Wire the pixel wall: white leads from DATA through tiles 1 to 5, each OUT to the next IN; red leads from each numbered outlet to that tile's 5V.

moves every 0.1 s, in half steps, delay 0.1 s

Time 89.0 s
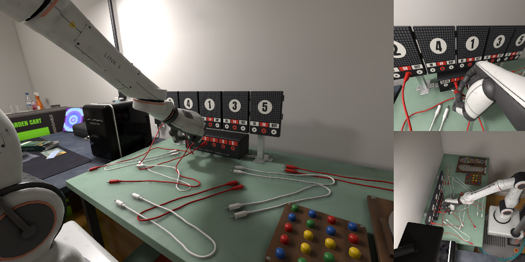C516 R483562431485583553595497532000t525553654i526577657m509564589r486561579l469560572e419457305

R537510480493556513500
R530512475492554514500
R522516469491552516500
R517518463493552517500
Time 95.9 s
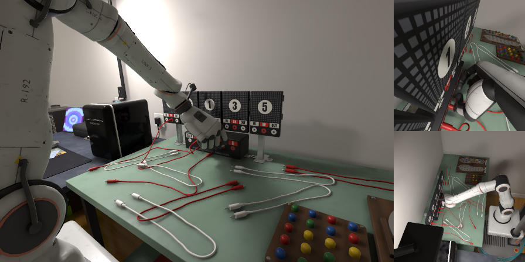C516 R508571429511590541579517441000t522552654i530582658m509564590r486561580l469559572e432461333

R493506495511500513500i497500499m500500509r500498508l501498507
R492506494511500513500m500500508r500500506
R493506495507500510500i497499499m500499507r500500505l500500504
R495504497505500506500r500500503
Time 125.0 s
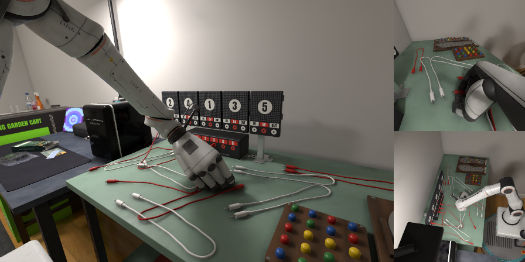C516 R515580382551583521538499408003t524549654i525584657m509562605r486557594l470556585e426466328

R498502503
hold
hold
R497500500t500498500i500501500
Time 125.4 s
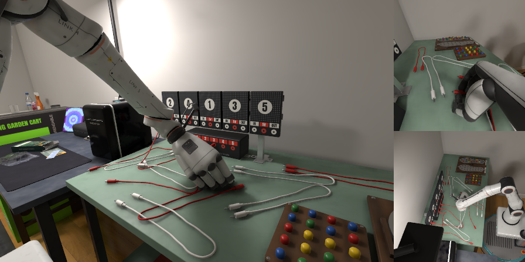C516 R514580383551583522541500409003t524549654i525584657m509562605r486557594l470556585e425466328

R497498500t500497500i500503500
R494500501
R493502500
R494504498
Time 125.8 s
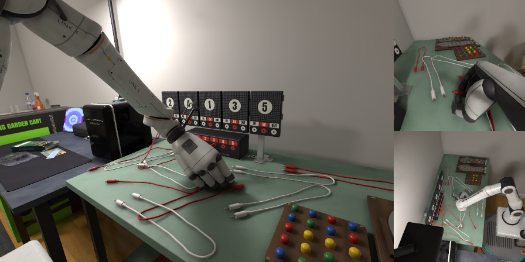C516 R514580384551583523540500409007t524547654i525587657m509562605r486557594l470556585e425466327

R497506498
R498506499
Rl500500501
hold
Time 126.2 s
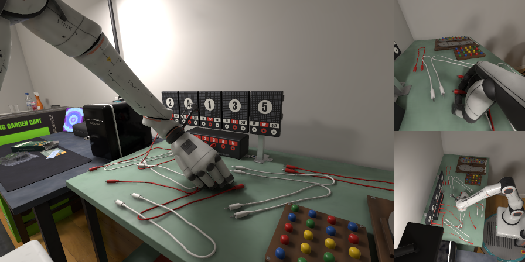C516 R513580384551583523540500408007t524546654i525587657m509562605r486557594l470555584e425466327

hold
Rt500503500i500497500
Rt500505500i500495500
Ri500495500
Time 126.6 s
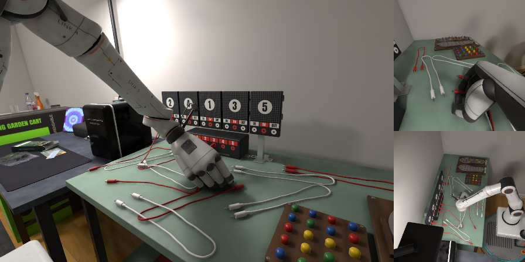C516 R513580384551583522540500408005t524548654i525586657m509562605r486557594l470555585e425466327

Rt500503500i500495500
Rt500502500i501495500
Rt500502500i501495500
Rt500498500i500499499
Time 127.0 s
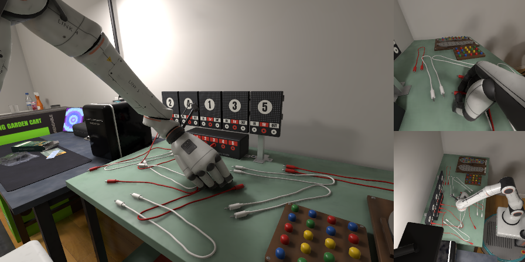C516 R513580384551583522540500408000t524551654i526581657m509562605r486557594l470555585e425466327

Rt500503499i500496498m500500499r500501499l500500499
Rt501507497i501493496m500500495r500500496l500500496
Rt501510496i502491495
Ri502492496m500500495r500500496l501501496
